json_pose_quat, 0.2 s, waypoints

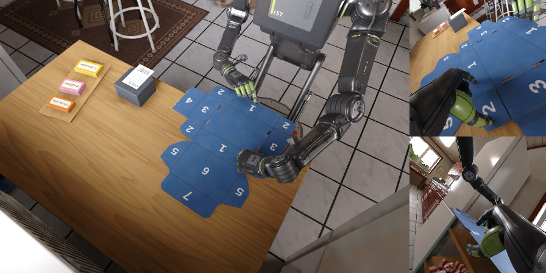R 269 -20 11, 36 68 -64, 30 57 77, 30, tips 16 15 125, 15 78 126, 6 43 74, -10 40 66, -21 40 59. L 532 118 16, -18 1 -98, 3 100 0, 56, tips 16 2 124, 15 -94 125, 6 -44 75, -10 -40 66, -22 -40 59. Base. Camera 981 212 918, -44 -28 -85, -54 84 0
{"right": {"position": [0.269, -0.020, 0.011], "rotation": [0.101, 0.216, 0.880, 0.412], "gripper": 0.030, "thumb": [0.016, 0.015, 0.125], "index": [0.015, 0.078, 0.126], "middle": [0.006, 0.043, 0.074], "ring": [-0.010, 0.040, 0.066], "little": [-0.021, 0.040, 0.059]}, "left": {"position": [0.532, 0.118, 0.016], "rotation": [0.091, -0.014, -0.996, -0.002], "gripper": 0.056, "thumb": [0.016, 0.002, 0.124], "index": [0.015, -0.094, 0.125], "middle": [0.006, -0.044, 0.075], "ring": [-0.010, -0.040, 0.066], "little": [-0.022, -0.040, 0.059]}, "base": [0.000, 0.000, 0.000]}

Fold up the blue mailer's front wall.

{"right": {"rotation": [0.100, 0.216, 0.880, 0.412], "gripper": 0.031, "thumb": [0.016, 0.016, 0.125]}, "left": {"position": [0.530, 0.119, 0.006], "rotation": [0.094, -0.015, -0.995, 0.000], "gripper": 0.053, "thumb": [0.014, -0.001, 0.124], "ring": [-0.010, -0.040, 0.067], "little": [-0.021, -0.040, 0.059]}}
